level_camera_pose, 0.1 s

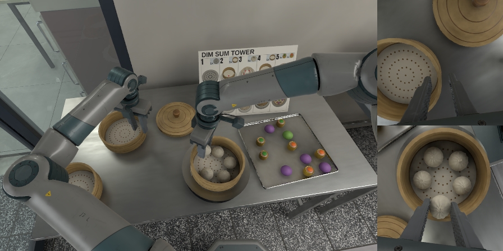R 48 649 354, 0 100 0, -47 0 -88, 40. L -204 705 481, 0 100 0, 95 0 -31, 34. Base. Camera 802, -1 82 57, 100 1 0
R512662338500600500453500412040 L449676370500600500595500469034 B500500500

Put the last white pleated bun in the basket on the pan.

R512667339500600500453500412039
